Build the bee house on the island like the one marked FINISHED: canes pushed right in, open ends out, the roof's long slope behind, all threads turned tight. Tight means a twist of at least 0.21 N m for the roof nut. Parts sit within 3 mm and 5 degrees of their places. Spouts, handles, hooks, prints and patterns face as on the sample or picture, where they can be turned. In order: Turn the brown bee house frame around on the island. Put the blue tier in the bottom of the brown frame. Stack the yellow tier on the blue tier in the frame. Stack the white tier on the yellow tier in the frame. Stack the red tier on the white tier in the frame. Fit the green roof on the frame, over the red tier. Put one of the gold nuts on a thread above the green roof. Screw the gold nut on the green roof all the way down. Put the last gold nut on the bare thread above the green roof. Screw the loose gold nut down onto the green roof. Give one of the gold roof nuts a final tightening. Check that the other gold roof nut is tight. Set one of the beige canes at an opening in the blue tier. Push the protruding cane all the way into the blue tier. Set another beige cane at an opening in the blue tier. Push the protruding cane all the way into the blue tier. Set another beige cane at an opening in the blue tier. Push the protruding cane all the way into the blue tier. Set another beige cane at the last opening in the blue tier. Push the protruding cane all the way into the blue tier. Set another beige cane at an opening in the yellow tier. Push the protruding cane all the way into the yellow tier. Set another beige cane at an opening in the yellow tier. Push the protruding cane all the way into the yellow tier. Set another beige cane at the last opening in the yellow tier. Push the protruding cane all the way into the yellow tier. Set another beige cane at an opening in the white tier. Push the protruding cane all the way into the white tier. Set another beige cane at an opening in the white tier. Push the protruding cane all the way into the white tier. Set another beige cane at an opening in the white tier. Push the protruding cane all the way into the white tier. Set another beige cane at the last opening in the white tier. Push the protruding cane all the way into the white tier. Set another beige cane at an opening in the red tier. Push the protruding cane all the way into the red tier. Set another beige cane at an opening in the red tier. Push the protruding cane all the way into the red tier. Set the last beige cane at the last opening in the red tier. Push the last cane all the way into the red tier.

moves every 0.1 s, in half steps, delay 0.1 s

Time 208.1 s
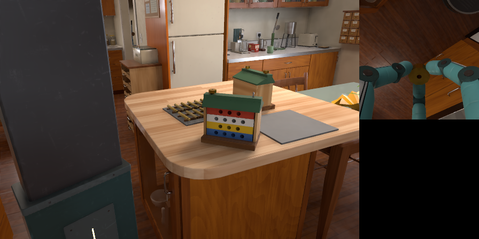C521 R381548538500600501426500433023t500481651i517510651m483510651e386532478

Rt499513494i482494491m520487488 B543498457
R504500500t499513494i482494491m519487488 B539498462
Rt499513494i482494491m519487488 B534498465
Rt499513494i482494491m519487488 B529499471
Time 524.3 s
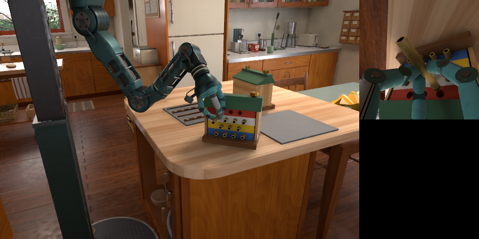C521 R538579466538593504483503598009t500491650i517510653m492504650e466570494

hold
hold
R504502510502500498500
R508500522504500498500
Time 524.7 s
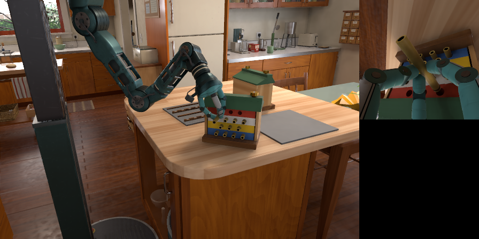C521 R539578466538592504483502598009t500491650i517510654m492504650e466570494

R508500526
R508500520502500500500
R506500514t500505498i484491492m506496496
Rt500506497i482490491m508496495
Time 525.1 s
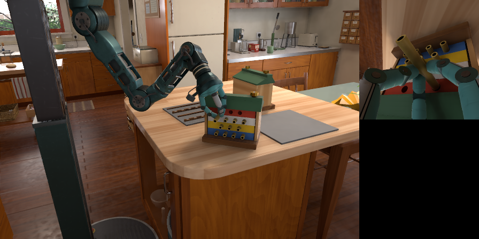C521 R540578470539592506483501599009t500490650i517510654m493504650e467569496

Rt500507496i481489489m509495494
Rt500507496i480488489m510494493
hold
Rt500501498i486492492m504498496
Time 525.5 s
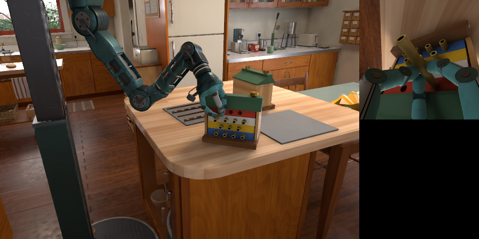C521 R540578471539592506483500599008t500492650i517510654m493504650e467569496

R502500502t500491502i496498497m493504501
Rt500484503i504502499m486508503
Rt500483503i505503499m484509503
Rt500486502i506504500m488507503
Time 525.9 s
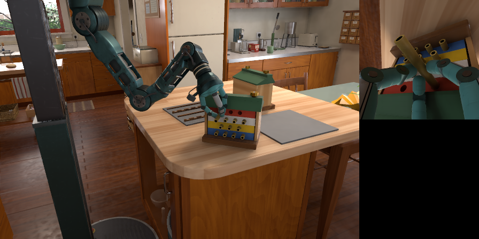C521 R540579471539592506483500598022t500481652i518510652m485509651e467569496

Rt500495500i504502500
Rt500499500i501501500m494504502
Rt500502500m494503501
R500500500m494503501
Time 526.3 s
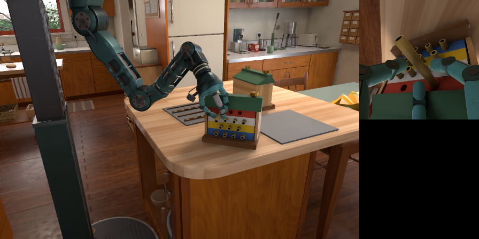C521 R540578471539592507483500599035t500473652i523513652m480512652e467569496

R498502492502500500500
R486512464514496494500m495503502
R473522436526490490500
R463526418532488486500m501499500
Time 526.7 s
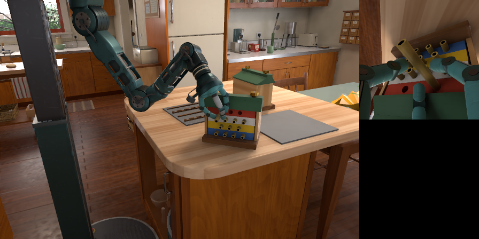C521 R538580466541590514481494598038t500474653i523513652m474515653e463571490

R463524414532490484500m503498499
R467520432526492488500
R470514458518494492500
R476506486
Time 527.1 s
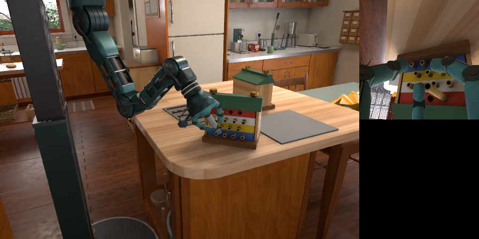C521 R531585451547581536472475593037t500474653i523513652m476514653e456571480

R482502506
R490500508500500500500
hold
R500500500
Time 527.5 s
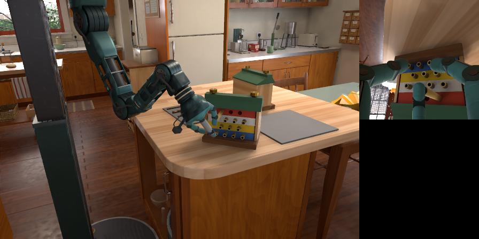C521 R528585451548579538471474592036t500474653i523513652m477513653e454572480

hold
hold
hold
R504498510
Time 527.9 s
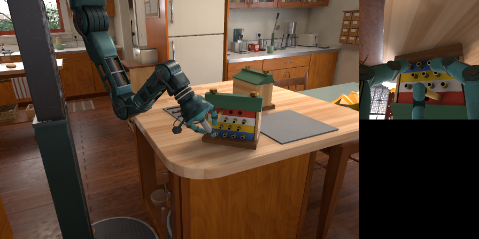C521 R528585451548579538471474592036t500474653i523513652m477513653e454572480

R510496518
R514492524
R516490530
R520492546
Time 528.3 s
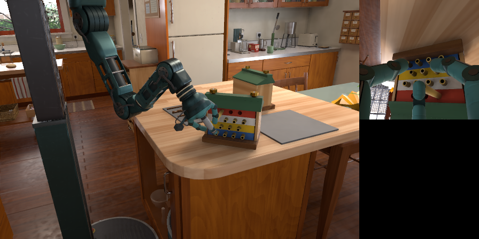C521 R530584455548579537472474592032t500474653i523513652m482510650e455572482

R525498562m494503503
R529500570m492504503
R529500570m490506504
R523502554m489506504
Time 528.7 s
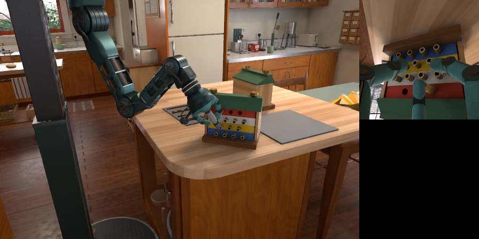C521 R535583467548579537472474592031t500474653i523513652m484509650e457573487

R516502534m488507505
R508502518m488507504
R502500506m488507504
R498500486
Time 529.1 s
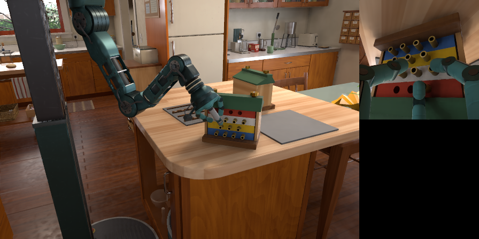C521 R537583471548579538472474592034t500474653i523513652m479512652e458573489

R498498470m489506503
R498498466
R498500472m504498498
R498500482m507496498
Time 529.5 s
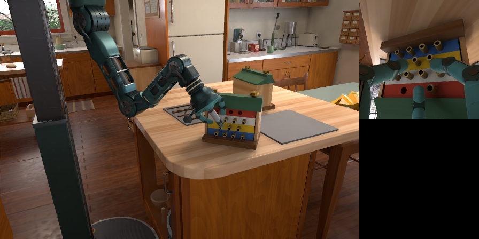C521 R536583465547579538471473592042t500474653i523513652m470517655e458572486

Rm507496498
hold
Rm502499499
hold
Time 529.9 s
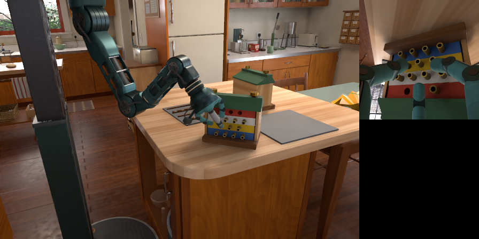C521 R536583464548579538471474592037t500474653i523513652m477514653e458572485

hold
R494498490t500496500i503502500m497502500
R484492484496498500500
R470476492488492498500
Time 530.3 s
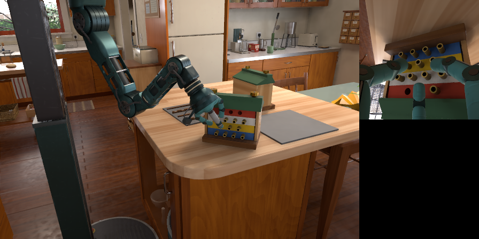C521 R535582462547580537471475592041t500471653i525514652m475514653e458572484

R460460510480488498500
R452442539470482498500
R449430565462474500500
R455428588456470502500
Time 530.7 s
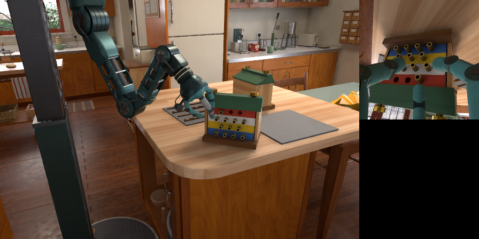C521 R525571469545586525458495591044t500470653i526515652m474515653e457573488

R467436600454466504500
R483452612454462506500
R497468618458460508500
R507488622466460510500
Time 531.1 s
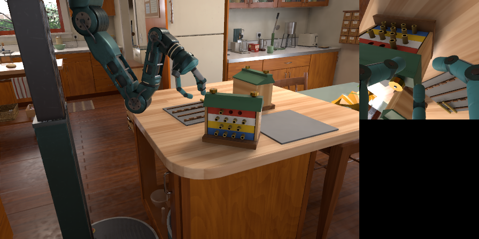C521 R520560491538592505435522573044t500470653i526515652m474515653e463572503

R515504622474462512500
R521518620480462514500
R525528616486462514500
R527534614490462514500
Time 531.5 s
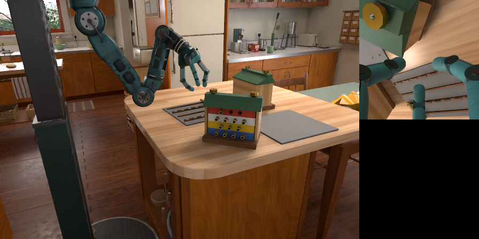C521 R524563517528596499416525547044t500470653i526515652m474515653e464571518

R527536612492462512500
R525538612492460512500
R523538614494460512500
R523538614496460512500
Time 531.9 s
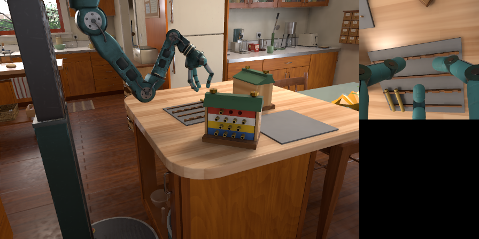C521 R529571542519598498404519519044t500470653i526515652m474515653e464569527

R525540614496460512500
R525542612498460510500
R523542612500462510500
R523544612500462512500
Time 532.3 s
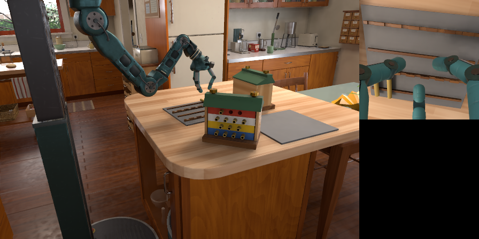C521 R533580566510599499401510489044t500470653i526515652m474515653e466564535

R523546610500462512500
R523548606502462510500
R521550596504464508500
R515552572504474506500
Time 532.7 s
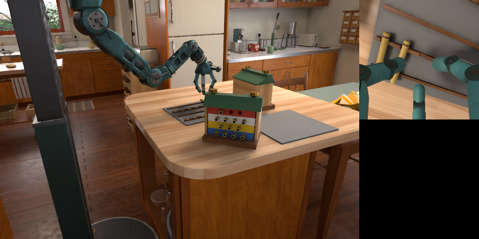C521 R537591589502600499408501462044t500470653i526515652m474515653e472556544

R512550544504484504500
R506536520
R504522506
R502510500502500500500
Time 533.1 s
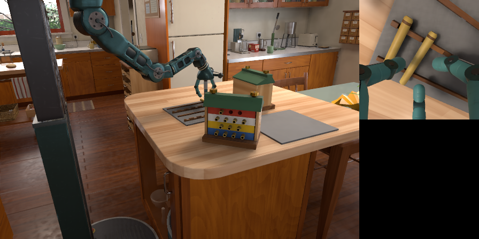C521 R539599596500600500411500455044t500470653i526515652m474515653e473553547

hold
hold
hold
hold
R500520498t500505500i496498500m505497500
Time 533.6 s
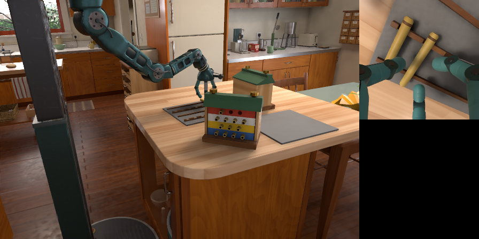C521 R539599596500600501411500455044t500470653i526515652m474515653e473553546

R498538498500500498500
R498536498t500505500i496498500
R498524500t500501500i499499500m501499500
Rt500507498i492495497m509495497
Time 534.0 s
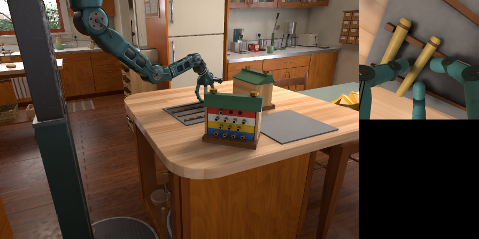C521 R539606596501600500411501455034t500475653i522513652m478512653e472555546

R500504500t500502500i498499500m502499500
Rt500505498i495497498m506497497
Rt500498501i502501501m498501501
R500498500t500501501i500500501m501500501
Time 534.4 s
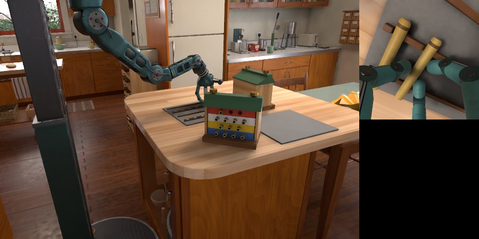C521 R539607596501600500411501455024t500479651i518510651m483510651e472555546

R498498500t500506501i496497502m505497502
Rt500504500i498499500m501500500
R498500500t500505498i494496497m506497497
Rt500508496i490494494m510494494
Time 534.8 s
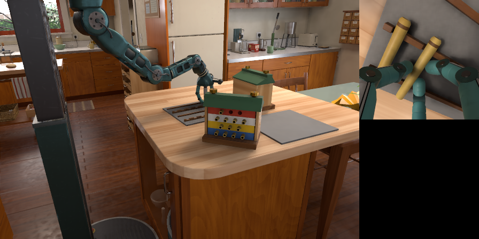C521 R538607596501600501411501455020t500481653i516509652m484509652e472555546

Rt500513494i486492492m516491491
Rt500512494
Rt500514493i491495495m510494495
Rt500514493i492495496m509495495
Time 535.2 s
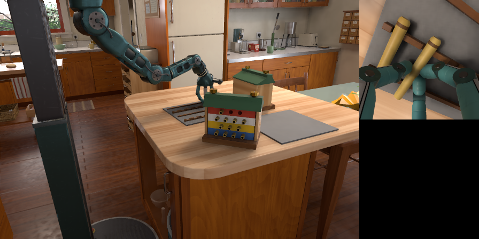C521 R538607596501600501411501455010t500480653i508505648m492505648e471555545

hold
hold
R500496500
R500492500
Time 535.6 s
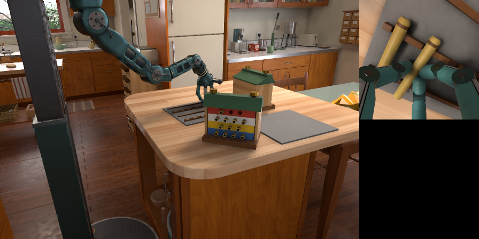C521 R538606596501600501411501455009t500480653i508505648m492505648e471555546

R500488500
R498486498
R500484498
R498486498
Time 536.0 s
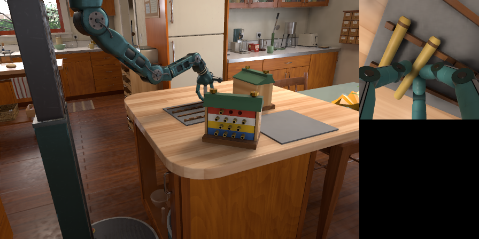C521 R538604595501600501411501455009t500480653i508505648m492505648e472555545

R486480494
R472478486
R460488480500500502500
R456504478500498502500
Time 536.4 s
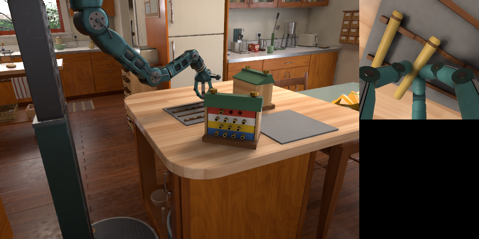C521 R533600593500600501411501455009t500480653i508505648m492505648e468559543

R470512484
R488512494
R500508500
R502504500
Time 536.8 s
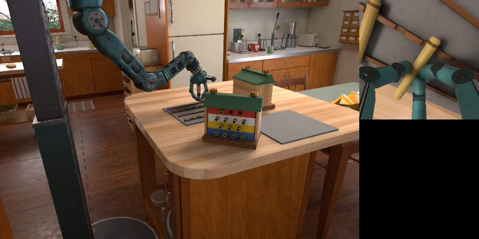C521 R529602591500600501411500454009t500480653i508505648m492505648e465563541

hold
hold
R498508498
R498518498500502500500
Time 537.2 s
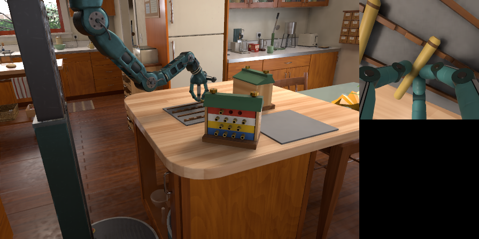C521 R529603590500600501411500454009t500480653i508505648m492505648e465563541

R500522500
R500520500
R500512500
hold
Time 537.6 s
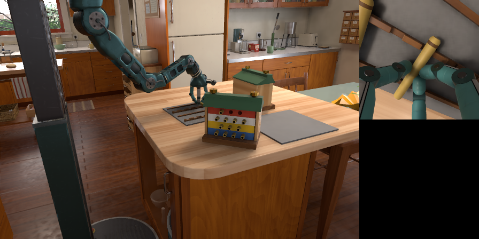C521 R529607590500600501411500455009t500480653i508505648m492505648e464563540

R500500500
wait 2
Rt500510495i498499498m503498498
Rt500503498i505503502m495503502
Rt500498499i511506504m489506504
Rt500497500i512507505m488507504
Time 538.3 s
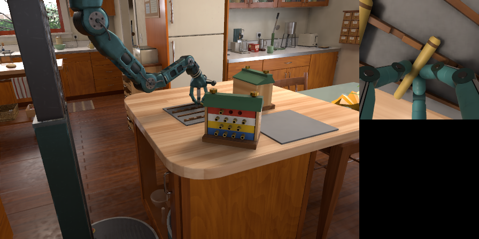C521 R529607590500600501411500455013t500479653i510506649m490506649e464563540

Ri511506504m489506503
Ri505503501m495503501
Ri501500500m499501500
hold
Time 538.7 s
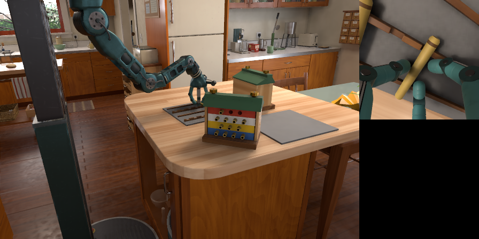C521 R529607590500600501411500455030t500477653i520511652m480512652e464563540

hold
hold
Rt500501500
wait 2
R500496500t500494500i505503500m496503500
R500492500t500493500i506503500m495503500
R500486500
R500480500
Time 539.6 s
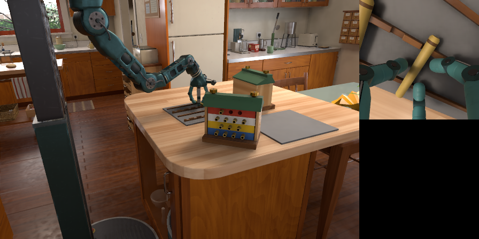C521 R529605590500600501411500455040t500471653i524514652m475514652e464563541

R500480500
R500484500
R500488502502508500500
R502492504504518502500
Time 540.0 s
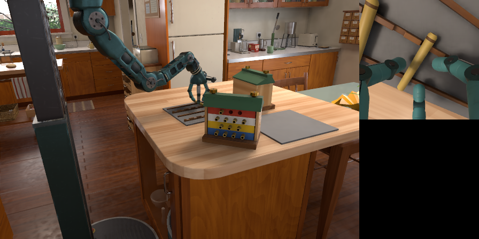C521 R529602591500600501410501457043t500471653i526515652m475515652e465563541

R502494510506534504500
R502494514508550506500
R500494516510562508500
R502492518512568508500
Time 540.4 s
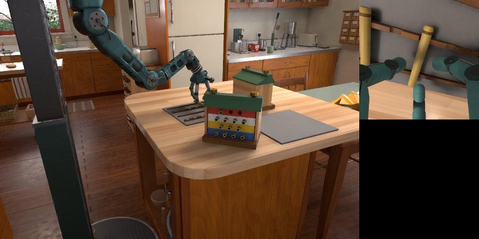C521 R529600593497600508401498490043t500471653i526515652m475515652e466560544

R502492518512570510500
R502492518510570512500
R502494518510570512500
R502494518510570512500
